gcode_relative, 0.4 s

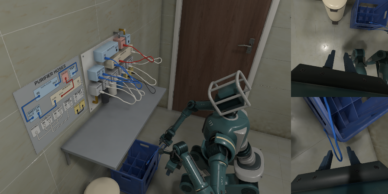R 498 -222 270, 35 -4 -94, 90 -28 34, 45. L 271 384 752, 20 -3 -98, -14 -99 0, 28. Base. Camera 101 1151 1763, 32 -77 -56, -92 -39 1

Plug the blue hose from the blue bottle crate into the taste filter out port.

T1 G91 G1 X1.8 Y-0.9 Z-3.3 A0.0 B0.5 C0.0 S5.0
